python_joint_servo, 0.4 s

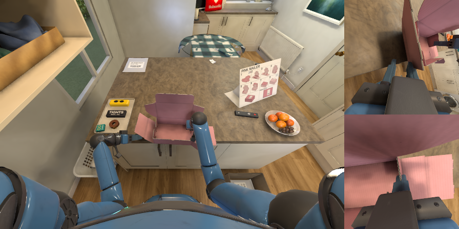R joints -12 10 108 -4 -98 11, 540 -129 964, 34 1 -94, 0 -100 -1, 2. L joints 26 -3 112 52 -96 -27, 472 212 975, 44 -67 -61, -38 -75 55, 31. Torso joints 743. Base. Head 0 52. Camera 101 1 1663, 62 0 -78, 0 -100 0
right.servo_j([-0.215, 0.170, 1.889, -0.065, -1.716, 0.194])
right.gripper.move(0.002)
left.servo_j([0.452, -0.052, 1.949, 0.915, -1.671, -0.474])
left.gripper.move(0.031)
torso.move(0.743)
base.move(0.000, 0.000, 0.000)
head.move(0.001, 0.900)

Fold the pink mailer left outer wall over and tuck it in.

right.servo_j([-0.205, 0.201, 1.856, -0.051, -1.763, 0.165])
right.gripper.move(0.000)
left.servo_j([0.352, 0.182, 1.760, 0.854, -1.771, -0.254])
left.gripper.move(0.046)
